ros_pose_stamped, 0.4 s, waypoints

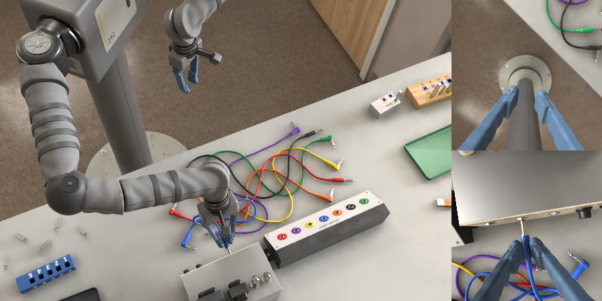R 589 -376 75, 22 -21 -95, -68 -74 0, 11. L 316 -17 209, 0 0 -100, -17 -98 0, 26. Camera 767 -806 1411, -19 45 -87, 92 40 1
right_pose: {position: {x: 0.5887, y: -0.3755, z: 0.0754}, orientation: {x: 0.921, y: -0.358, z: 0.143, w: 0.057}}
right_gripper: {position: 0.0110}
left_pose: {position: {x: 0.3160, y: -0.0167, z: 0.2087}, orientation: {x: 0.996, y: -0.087, z: 0.001, w: 0.000}}
left_gripper: {position: 0.0259}

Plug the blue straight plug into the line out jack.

right_pose: {position: {x: 0.5973, y: -0.3836, z: 0.0754}, orientation: {x: 0.921, y: -0.358, z: 0.144, w: 0.058}}
right_gripper: {position: 0.0003}
